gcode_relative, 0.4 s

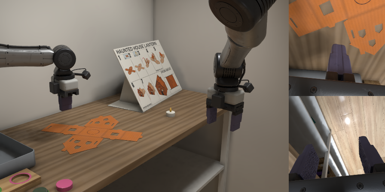R 289 -528 113, 0 0 -100, -58 -82 0, 70. L 337 0 113, 3 5 -100, -58 -81 -5, 0. Base. Camera -604 -462 455, 94 18 -29, 19 -98 0

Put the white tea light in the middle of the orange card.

T2 G91 G1 X0.0 Y0.0 Z0.0 A0.0 B0.0 C0.0 S0.5
M100 (base) 37.6 -20.2 14.0
